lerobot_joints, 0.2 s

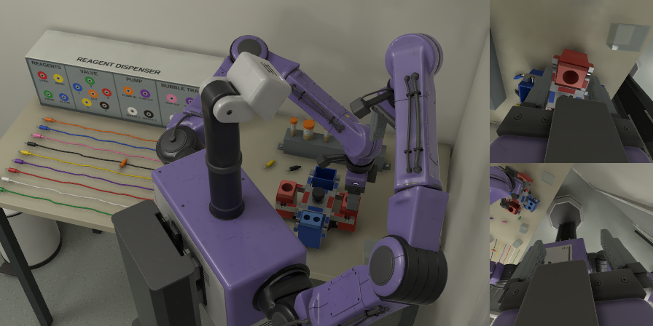R joints 165 30 66 87 32 -148 115, 333 -131 560, 0 0 -100, 0 -100 0, 94. L joints 110 32 65 109 -56 -88 54, 461 94 137, 6 5 -100, -70 -71 -7, 61. Torso joints 749. Base. Camera -307 -727 1414, 33 60 -72, 86 -50 -2
{"right_j1.pos": 164.6, "right_j2.pos": 30.3, "right_j3.pos": 66.1, "right_j4.pos": 86.7, "right_j5.pos": 31.6, "right_j6.pos": -147.8, "right_j7.pos": 115.3, "right_grip.pos": 100, "left_j1.pos": 110.1, "left_j2.pos": 32.1, "left_j3.pos": 65.3, "left_j4.pos": 108.8, "left_j5.pos": -56.1, "left_j6.pos": -87.7, "left_j7.pos": 53.7, "left_grip.pos": 65, "t1.pos": 749.3, "forward.pos": 0.0, "left.pos": 0.0, "turn_left.pos": 0.0}

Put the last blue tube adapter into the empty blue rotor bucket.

{"right_j1.pos": 164.5, "right_j2.pos": 30.5, "right_j3.pos": 66.1, "right_j4.pos": 86.8, "right_j5.pos": 31.4, "right_j6.pos": -147.7, "right_j7.pos": 115.2, "right_grip.pos": 100, "left_j1.pos": 108.9, "left_j2.pos": 23.9, "left_j3.pos": 66.6, "left_j4.pos": 96.4, "left_j5.pos": -49.8, "left_j6.pos": -89.1, "left_j7.pos": 59.5, "left_grip.pos": 79, "t1.pos": 749.5, "forward.pos": -0.1, "left.pos": 0.0, "turn_left.pos": 0.0}
